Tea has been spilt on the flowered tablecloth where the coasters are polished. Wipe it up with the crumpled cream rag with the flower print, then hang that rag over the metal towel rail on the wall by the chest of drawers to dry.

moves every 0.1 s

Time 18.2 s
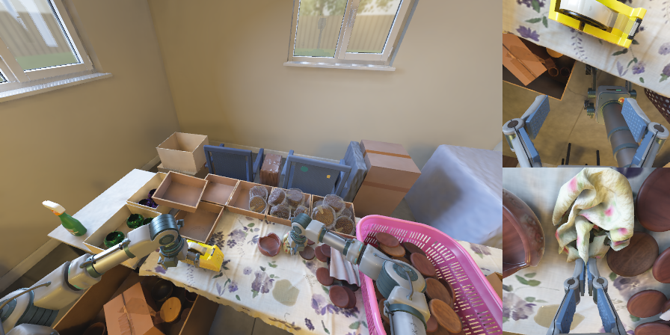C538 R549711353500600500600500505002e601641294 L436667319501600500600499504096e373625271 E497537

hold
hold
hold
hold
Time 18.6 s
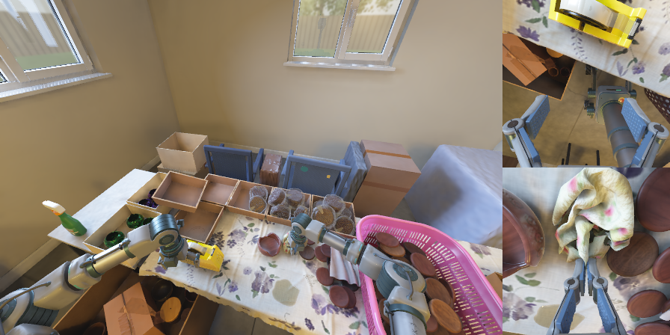C538 R549711353500600500600500505002e601641294 L436667319501600500600499504096e373625271 E497537

hold
hold
hold
hold
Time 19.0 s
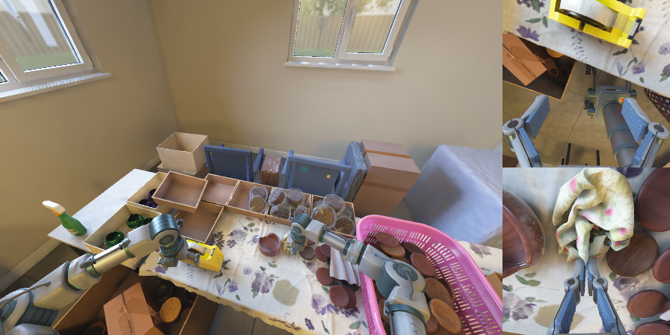C538 R549711353500600500600500505002e601641294 L436667319501600500600499504096e373625271 E497537

hold
R500485498
R500470497e503485501
R499456497
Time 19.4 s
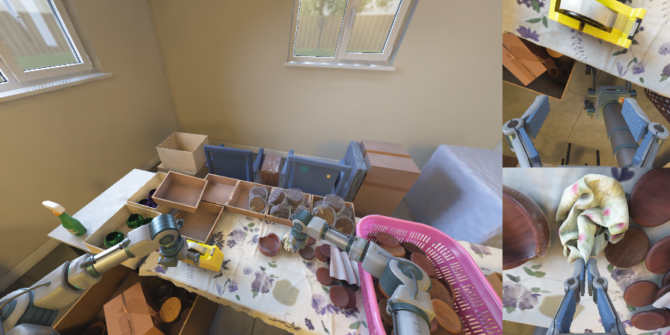C538 R549703352500600500600500505002e602638294 L436667319501600500600499504096e373625271 E497537

R499449496
R499446496
R499446496
R499446495e499476502
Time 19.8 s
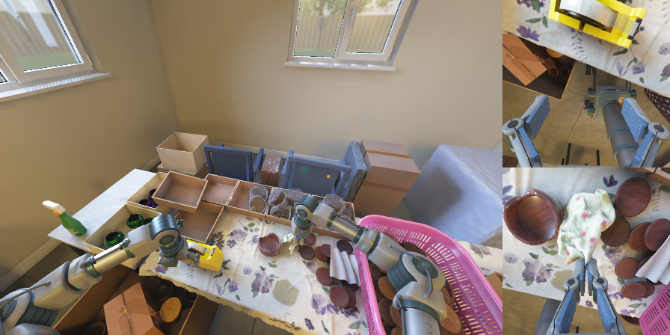C538 R548680351500600500600500505002e604629293 L436668319501600500600499504096e373625271 E497537

R497447493500500500500e498476502
R492453483e500480500
R487460473
R484471466
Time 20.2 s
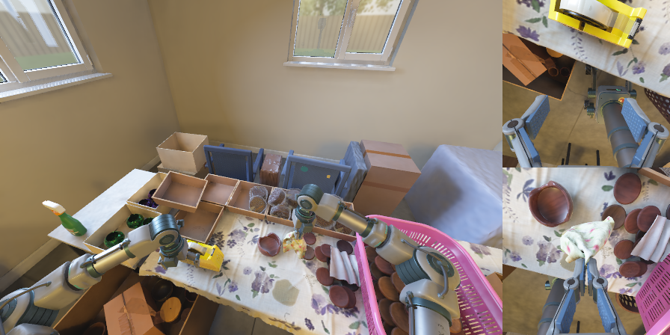C538 R544661343500600501600500505002e605620293 L436668319501600500600499504096e373625271 E497537

R483481463
R485488468
R490492478
R495496489
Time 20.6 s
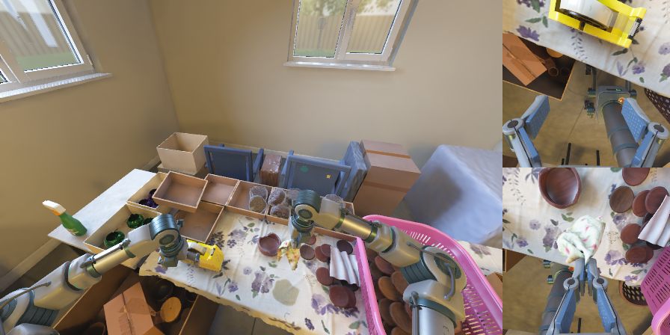C538 R539657332500600501600500505002e607618292 L436668319501600500600499504096e373625272 E497537

R498499496
hold
hold
hold
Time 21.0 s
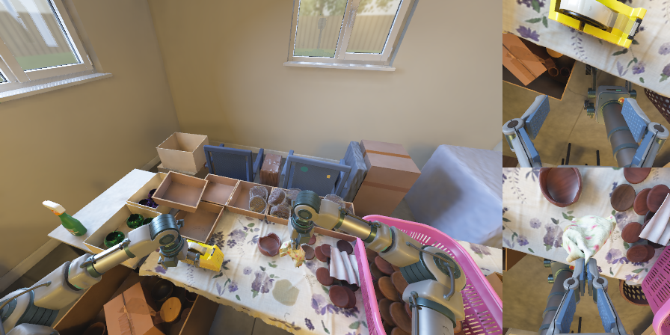C538 R539657331500600500600500505002e606618292 L436668319501600500600499504096e373625272 E497537

hold
hold
hold
hold
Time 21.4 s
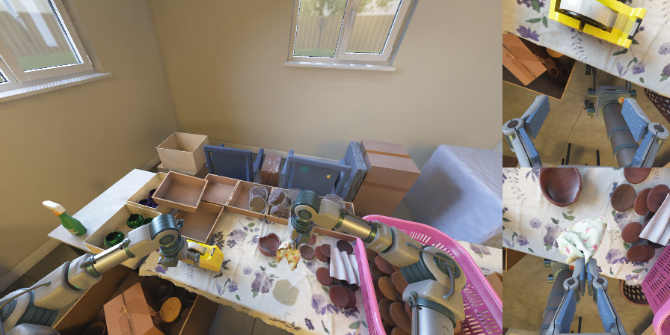C538 R539657331500600500600500505002e606618292 L436668319501600500600499504096e373625272 E497537

hold
hold
hold
hold
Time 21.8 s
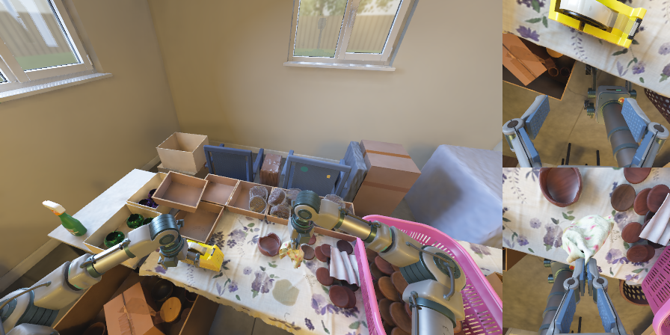C538 R538657331500600500600500505002e606618292 L436668319501600500600499504096e373625271 E497537

hold
hold
hold
hold
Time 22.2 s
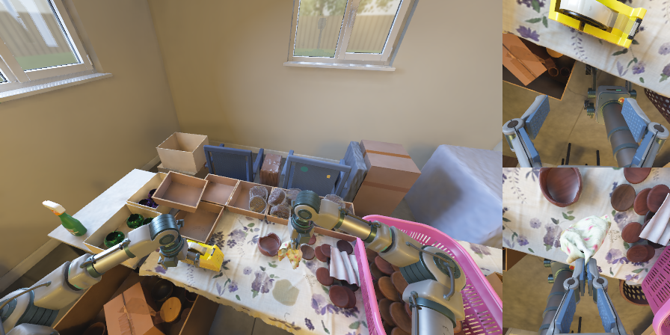C538 R538657331500600500600500505002e606618292 L436668319501600500600499504096e373625271 E497537

hold
R501511498
R501526497
R502539495e505517497
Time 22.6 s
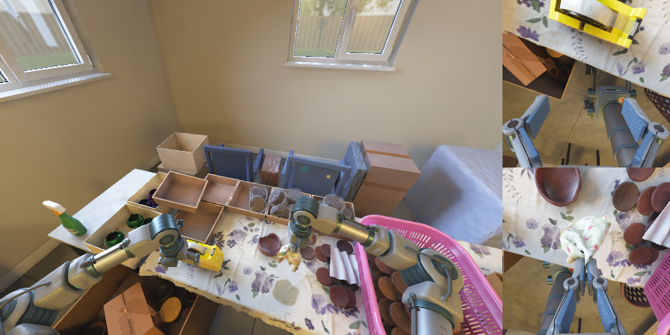C538 R539665331500600500600500505002e607621292 L436668319501600500600499504096e373625272 E497537

R503546494e504519497
R508548490e510521492
R513546485
R520542481499500500500
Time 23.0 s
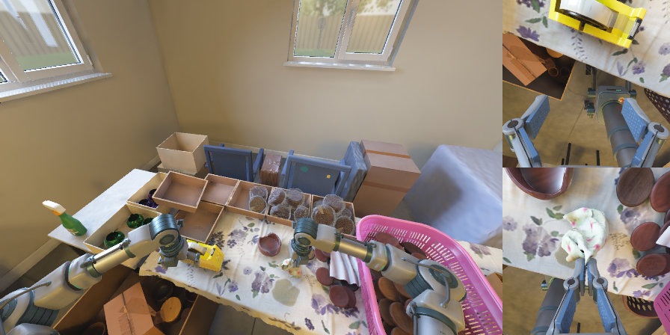C538 R543686326500600500600500505002e612629288 L436668319501600500600499504096e373625271 E497537

R524539477498500500500
R526537476
R527535476499500500500
R525533477
